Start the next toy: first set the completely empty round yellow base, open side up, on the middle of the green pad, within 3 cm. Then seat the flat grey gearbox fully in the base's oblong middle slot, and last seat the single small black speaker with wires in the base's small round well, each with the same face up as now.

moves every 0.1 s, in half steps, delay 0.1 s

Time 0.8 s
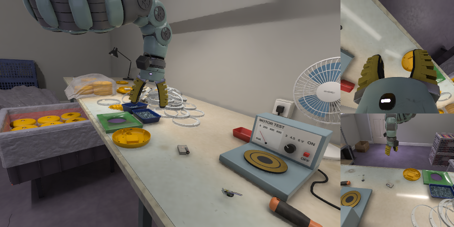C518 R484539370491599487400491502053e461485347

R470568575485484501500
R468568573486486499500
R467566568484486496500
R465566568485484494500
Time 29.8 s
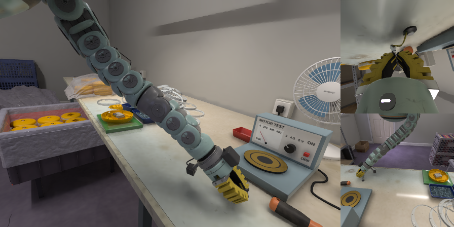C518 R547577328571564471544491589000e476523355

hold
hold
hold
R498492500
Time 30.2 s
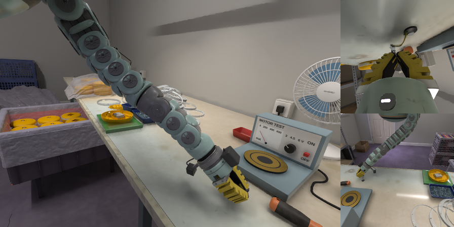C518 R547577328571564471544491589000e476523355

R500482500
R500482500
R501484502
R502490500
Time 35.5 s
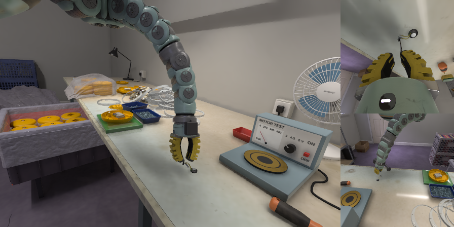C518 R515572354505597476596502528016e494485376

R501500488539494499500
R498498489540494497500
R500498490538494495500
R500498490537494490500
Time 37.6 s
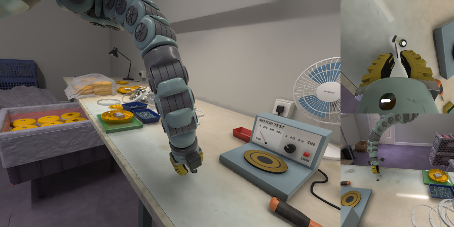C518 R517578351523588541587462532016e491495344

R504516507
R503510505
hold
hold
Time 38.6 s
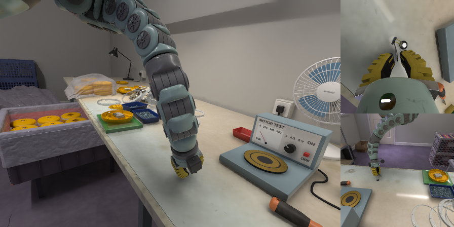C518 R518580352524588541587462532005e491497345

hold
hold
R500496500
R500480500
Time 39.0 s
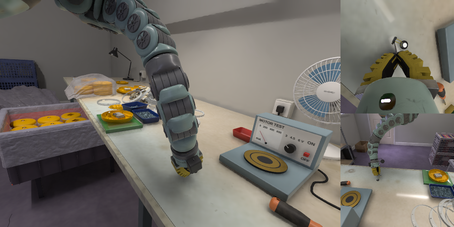C518 R518580352524588541587462532000e491497345

R500462500
R501458502e498460501
R502468500
R500484500
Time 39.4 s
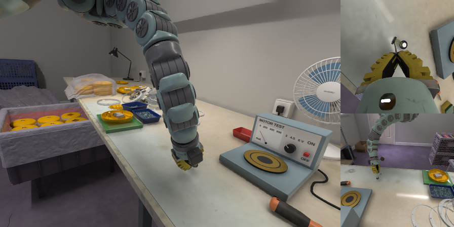C518 R518572352524588541587462532000e491489344

hold
hold
hold
R500498500
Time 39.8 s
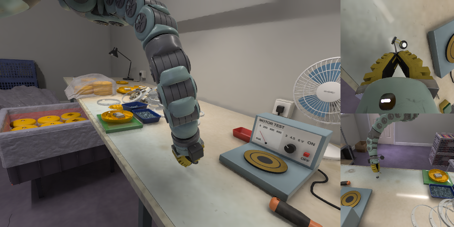C518 R518571352524588541587462532000e491489344

R500492500
R500482500e500482500
R500470502e501470502
R502460500e501460502
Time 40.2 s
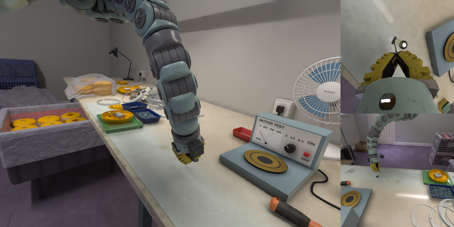C518 R518567352524588541587462532000e491485344

R500452500e500452500
R500444500e499442498
R500442502e499442498
R500452500e500452500
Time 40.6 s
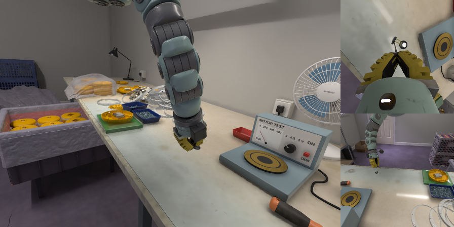C518 R518554352524588541587462532000e490473344

R500456498e500456500
R500456498e500456500
R502454500e500454500
R500460500e500460500
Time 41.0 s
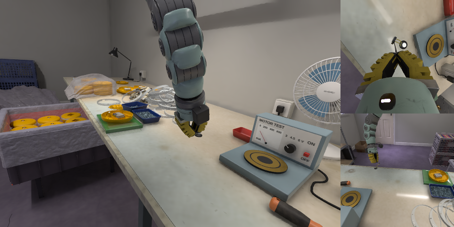C518 R518545352524588541587462532000e491463344

R500460500e500460500
R500460500e500458500
R502458500e500458500
R500462500e500462502
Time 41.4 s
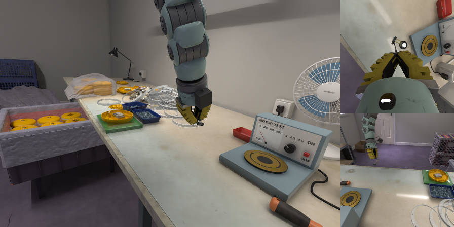C518 R518535352524588541587462532000e491454344

R500464500e500464502
R500470500e501470502
R500480500e501478502
hold
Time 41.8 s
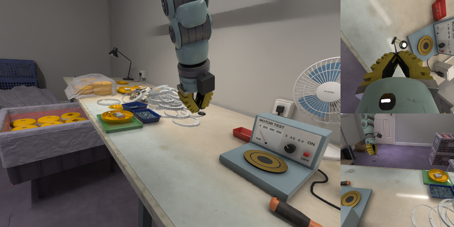C518 R518530352524588541587462532000e491448344

R498498500
hold
hold
R500500502
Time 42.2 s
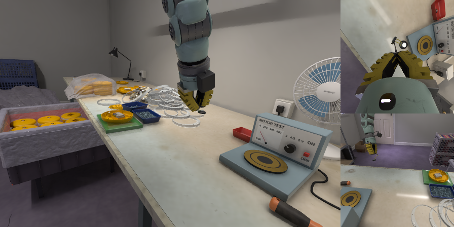C518 R518530352524588541587462532000e491447344

R499502504
R500504525500496500500
R502508550498492501500
R502514577498490501500
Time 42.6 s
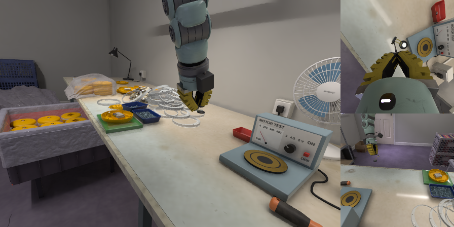C518 R518531358522588541586462535000e492447348

R501518591498490501500e512510571
R496520602497488503500e508514588
R490520602495488503500e503516591
R483520599496488501500e496514587
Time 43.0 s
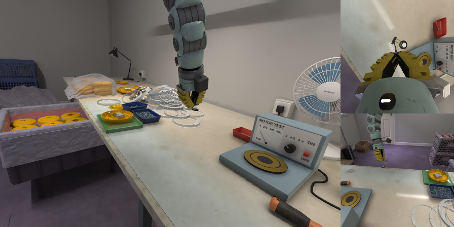C518 R518535379517590541583465543000e494450365

R476520599498488501500e487514587
R470520600497488503500e483514588
R465520596497488503500e478512585
R457520593498488501500e470516583
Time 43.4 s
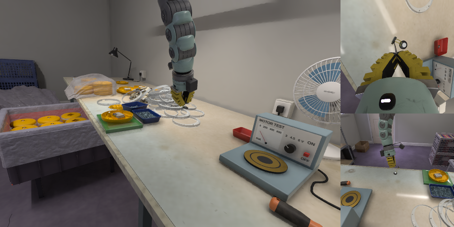C518 R511540400511591540579467552000e491454384

R452520589498488501500e462516581
R445520585496488501500e461518579
R441520583496486501500e453516577
R434520579497486503500e444522573
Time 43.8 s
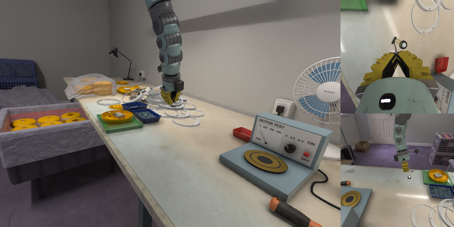C518 R500544419506592539574470560000e482458402

R427522573497486503500e436522569
R424522568496488501500e433518564
R421520565496488501500e430518559
R414522558498486501500e428520551
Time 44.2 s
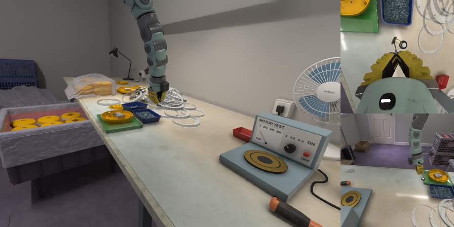C518 R484549434501593536568473568000e467462416

R412522551498486501500e419520546
R409522544496486501500e411520536
R408520540496486501500e413524531
R404520533496486501500e416522525
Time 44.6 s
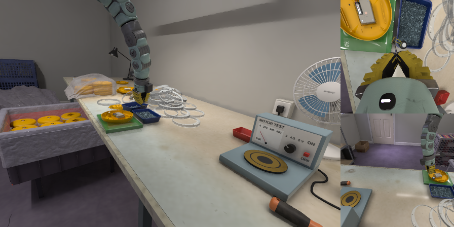C518 R464554445496594534561476576000e449467424

R402522524496486501500e416518517
R400522521496486501500e411522510
R399524511496486499500
R405522502498488500500
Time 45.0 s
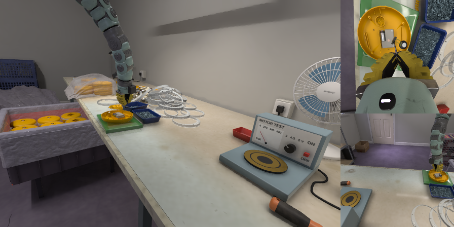C518 R442559449492595530552478582000e430471427

R414520500498488501500
R433522498496490501500
R455524498498494500500
R482526500
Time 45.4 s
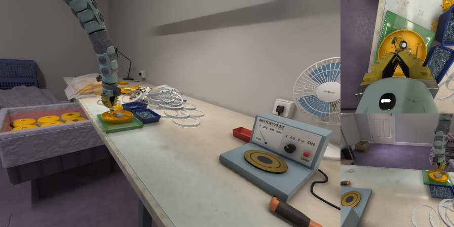C518 R427564449490596527547480586000e420475427

R496524499500498500500
R502514500
hold
R500500500
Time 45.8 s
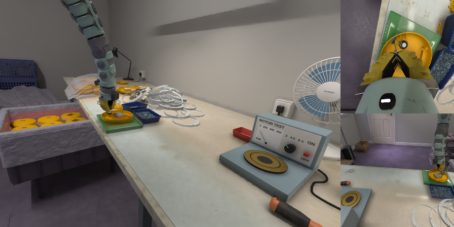C518 R426568448489596527546480587000e420479426

hold
hold
R502504500
R502508500500498498500
R502508500
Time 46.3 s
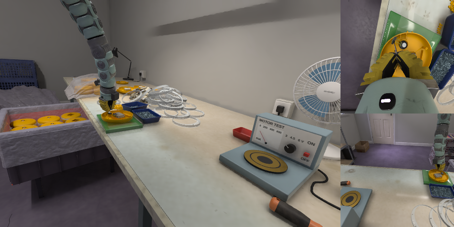C518 R426568448490596527546480587000e420479425

R500508502502498500500
R498510500504500501500
R499510496508500500500
R499508496513500499500
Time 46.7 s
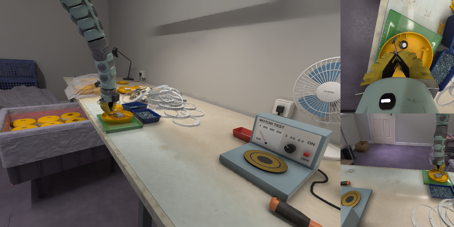C518 R426570448489595530545477586000e420482422

R500508498513500497500
R500508498513500497500
R498506500513500499500
R499508496511500498500
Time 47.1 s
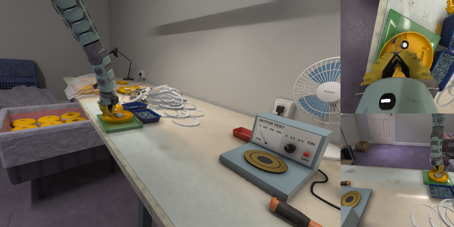C518 R426572448491592538544470584000e417487416

R499506498511500498500
R499506498511500498500
R501506496511500498500
R500504498
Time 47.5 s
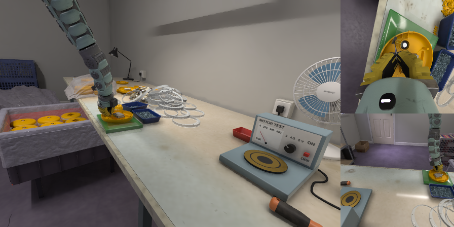C518 R426573447492589545544463582000e416490410

hold
hold
hold
R500500498500500500510
R500500500500500500508
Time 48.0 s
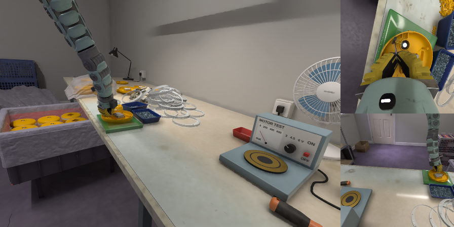C518 R426573447492588547544461581000e416491410

hold
hold
hold
hold
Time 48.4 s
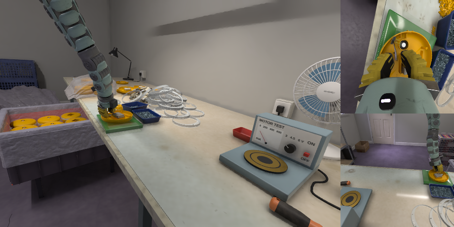C518 R426573447492588547544461581016e416491410

R500500498
R502486492
R503470486
R500462490
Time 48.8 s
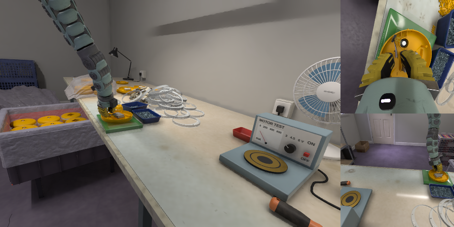C518 R427570445492588547544461581016e414488411

R499460496500500500534
R501454515
R498452533
R500454541e504456528
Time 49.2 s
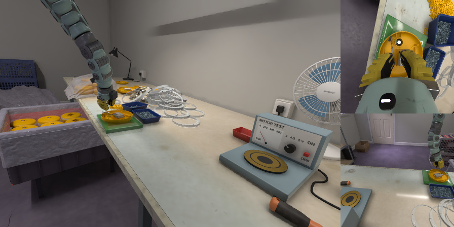C518 R427560448492588547544461581016e412478416

R502462535
R502472525
R500480518
hold
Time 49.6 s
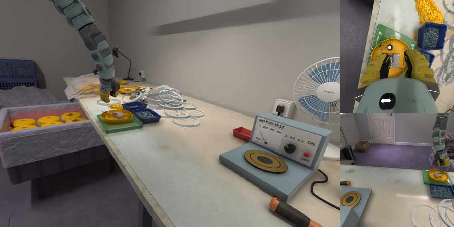C518 R427553454492588547544461581042e413471420

R501498502
hold
hold
hold
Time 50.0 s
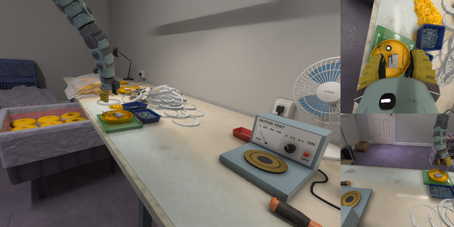C518 R427553455492588547544461581051e413471420

hold
hold
hold
hold
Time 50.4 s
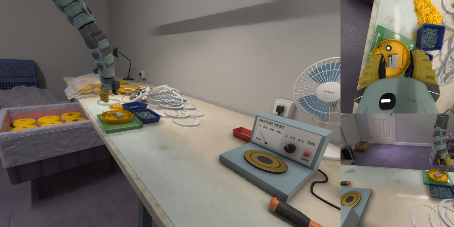C518 R427553455492588547544461581051e413471420

hold
hold
hold
hold
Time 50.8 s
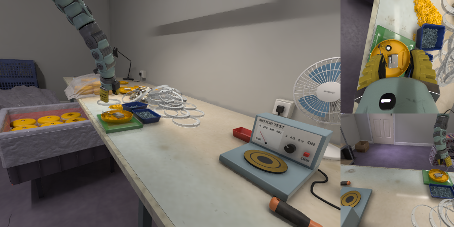C518 R427553455492588547544461581051e413471420

done
